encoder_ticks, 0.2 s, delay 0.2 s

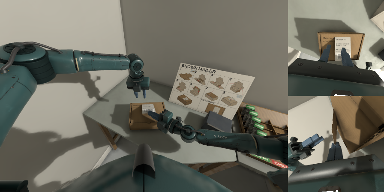R joints 44 51 -88 117 -54 -23 -154, 440 -36 123, 65 74 -17, -23 -1 -97, 0. L joints 100 15 -108 82 99 -69 56, 521 18 182, 11 -10 -99, -15 -98 8, 35. Torso joints 427. Base. Head 0 43. Camera 112 0 561, 73 0 -68, 0 -100 0
2553,2623,1047,3375,1437,1784,301,0,3189,2223,824,2977,3176,1261,2684,35,427,0,0,2048,2047,2537

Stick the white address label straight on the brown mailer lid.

2491,2608,1072,3339,1338,1794,358,0,3113,2068,786,2775,3222,1223,2755,35,428,0,0,2048,2047,2537
